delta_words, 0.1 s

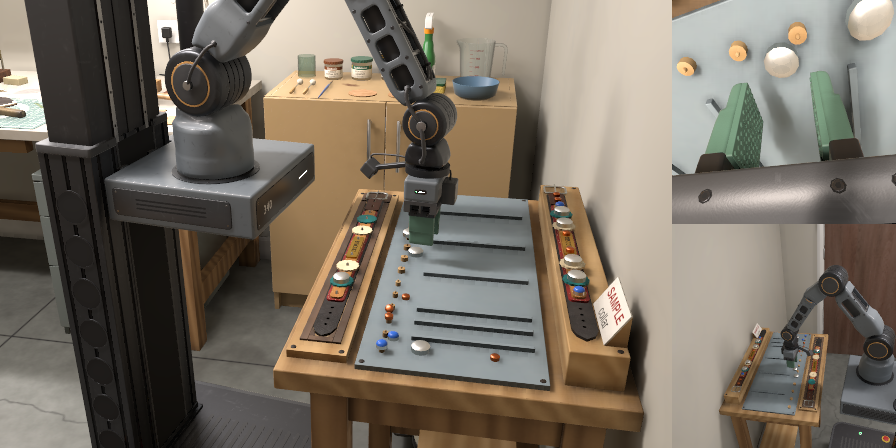R 141 484 1058, 0 100 0, 31 1 95, 36. Base. Camera 528, 0 41 91, 100 1 0

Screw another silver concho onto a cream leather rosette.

R right 2 down 6 away 2 ccw 11 B500500500
